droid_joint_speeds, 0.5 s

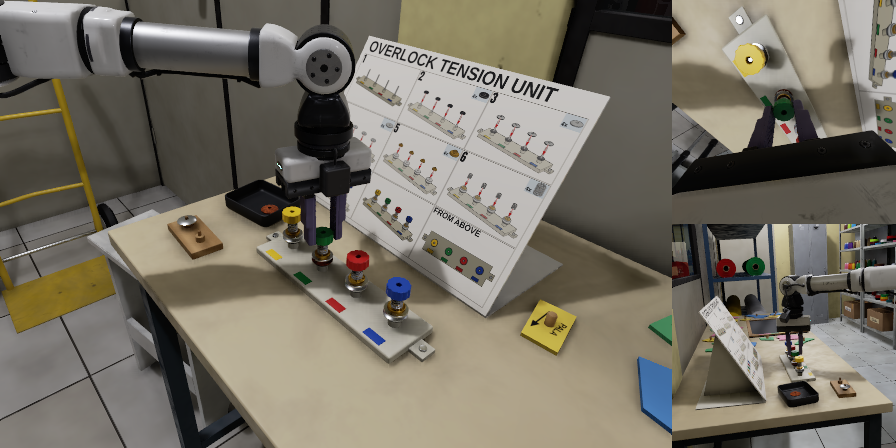R joints -52 90 93 90 89 86 67, 794 70 75, 0 -1 -100, 97 -24 0, 27. Torso joints 597. Camera 478 -341 417, 54 65 -54, 78 -62 3

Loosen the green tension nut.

[-0.01, 0.03, 0.03, 0.01, -0.02, -0.03, -2.17, 0.81, -0.001]
